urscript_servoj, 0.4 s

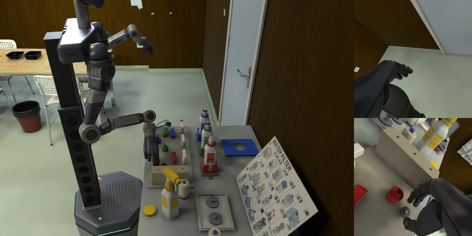R joints -49 -23 39 104 -21 -97 106, 283 -352 42, 0 0 -100, -10 -100 0, 29, tips 15 25 124, 24 69 125, 7 69 125, -10 40 66, -21 39 60. L joints 93 65 -69 106 46 -86 38, 412 500 313, 0 0 -100, -79 -62 0, 96, tips 15 12 123, 21 -106 124, 4 -106 125, -13 -107 122, -28 -104 102. Torso joints 667. Base. Camera 104 -1419 986, 23 82 -53, 96 -27 0
servoj([-0.8540, -0.4006, 0.6817, 1.8200, -0.3724, -1.6922, 1.8463]) # right
rq_move(178) # right
set_thumb([0.015, 0.025, 0.124]) # right
set_index([0.024, 0.069, 0.125]) # right
set_middle([0.007, 0.069, 0.125]) # right
set_ring([-0.010, 0.040, 0.066]) # right
set_little([-0.021, 0.039, 0.060]) # right
servoj([1.6297, 1.1405, -1.2129, 1.8570, 0.8042, -1.5050, 0.6547]) # left
rq_move(0) # left
set_thumb([0.015, 0.012, 0.123]) # left
set_index([0.021, -0.106, 0.124]) # left
set_middle([0.004, -0.106, 0.125]) # left
set_ring([-0.013, -0.107, 0.122]) # left
set_little([-0.028, -0.104, 0.102]) # left
set_torso([0.667])
set_base([0.000, 0.000, 0.0000])

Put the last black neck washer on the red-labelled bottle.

servoj([-0.8581, -0.3999, 0.6645, 1.7426, -0.3720, -1.6285, 1.8933]) # right
rq_move(211) # right
set_thumb([0.015, 0.032, 0.124]) # right
set_index([0.023, 0.062, 0.125]) # right
set_middle([0.007, 0.061, 0.125]) # right
set_ring([-0.010, 0.041, 0.066]) # right
set_base([0.000, 0.000, 0.0001])
